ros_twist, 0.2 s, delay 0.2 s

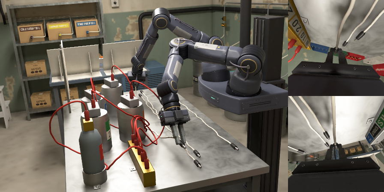R 458 -488 882, 0 -59 -80, 98 -15 12, 15. L 472 377 888, 0 62 -78, -98 -15 -12, 15. Base. Camera 850 1438 1447, -21 -93 -31, -97 25 -7

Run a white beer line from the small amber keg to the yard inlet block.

right_twist: {linear: {x: -0.029, y: 0.032, z: 0.127}, angular: {x: 0.45, y: -0.38, z: -0.36}}
right_gripper: {position: 0.000}
left_twist: {linear: {x: -0.018, y: -0.049, z: 0.147}, angular: {x: -0.35, y: -0.37, z: 0.37}}
left_gripper: {position: 0.000}
cmd_vel: {linear: {x: 0.000, y: 0.000}, angular: {z: 0.00}}
